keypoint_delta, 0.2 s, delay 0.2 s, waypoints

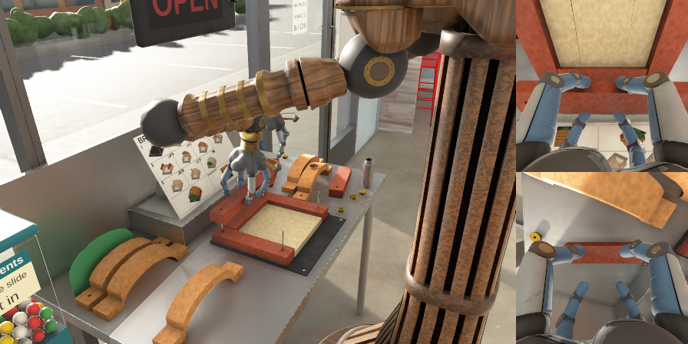R 28 669 1605, 0 100 0, -82 0 -57, 93, tips 0 -56 179, 56 0 178, 0 56 179, -56 0 179. L -71 670 1232, -14 99 10, 24 13 -96, 74, tips 0 47 178, 45 3 178, -2 -46 178, -47 -2 178. Base. Camera 787, -2 43 90, 100 4 0

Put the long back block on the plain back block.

R500500500505500502495501499t500500500i500500500m500499500r500500500 L501545501493498514501501484t499483493i478486491m513522491r523512491
